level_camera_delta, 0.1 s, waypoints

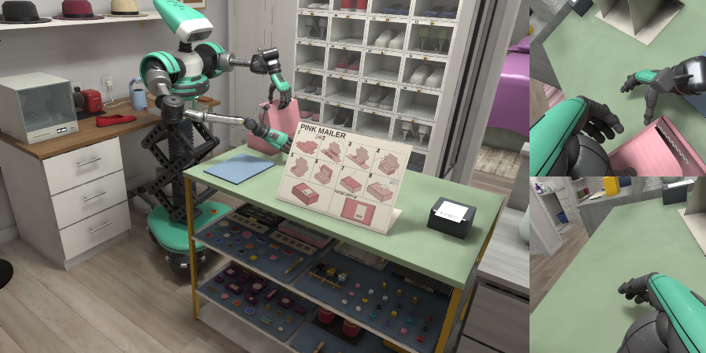R 131 680 1723, 50 65 57, 75 1 -67, 96, tips 15 -12 123, 21 106 124, 4 106 125, -13 107 122, -28 104 102. L 63 518 1818, -16 98 15, -69 -22 69, 45, tips 15 -16 124, 21 -76 125, 4 -76 125, -12 -77 121, -28 -79 109. Base. Camera 1594, 1 44 90, 100 -3 0

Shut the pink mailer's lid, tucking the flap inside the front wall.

R499499501500502500500t501500501i500500500m500500500l500500500 L486520515484500482499t500499500m501500500r500500500l500501500 B501500500
